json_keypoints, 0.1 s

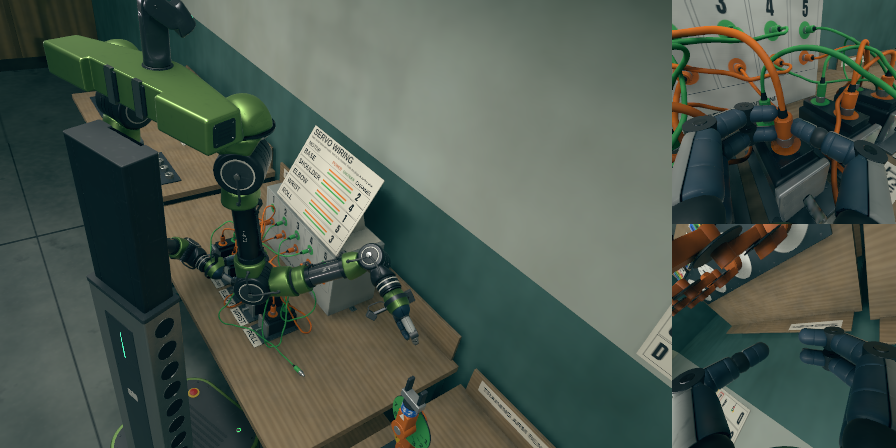R 221 -698 365, 2 -62 -78, 68 58 -45, 29, tips 0 -24 129, 12 23 131, -12 23 130. L 331 -2 105, 64 -77 -5, -76 -62 -16, 10, tips 0 14 127, 12 -14 130, -12 -12 130. Base. Camera -674 -961 1359, 69 42 -59, 59 -80 11
{"right": {"points": [218.7, -623.6, 459.3, 204.1, -712.6, 376.4, 237.4, -683.8, 354.3], "thumb": [0.0, -23.5, 129.0], "index": [11.5, 22.6, 130.7], "middle": [-11.5, 23.0, 130.5]}, "left": {"points": [254.1, 90.6, 111.5, 319.0, -11.1, 102.5, 342.2, 7.9, 107.3], "thumb": [0.0, 14.2, 127.3], "index": [11.5, -14.3, 130.4], "middle": [-11.5, -12.2, 129.7]}, "base": [0.0, 0.0, 0.000]}

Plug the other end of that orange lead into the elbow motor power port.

{"right": {"points": [219.2, -623.6, 459.1, 204.7, -712.6, 376.2, 237.7, -684.0, 354.2], "thumb": [0.0, -23.3, 128.4], "index": [11.5, 22.5, 129.9], "middle": [-11.5, 23.1, 130.4]}, "left": {"points": [254.0, 91.0, 104.3, 322.7, -7.7, 98.4, 338.0, 4.8, 101.5], "thumb": [0.0, -4.4, 114.5], "index": [11.5, 2.7, 120.4], "middle": [-11.5, 2.3, 121.6]}, "base": [0.0, -0.1, 0.000]}
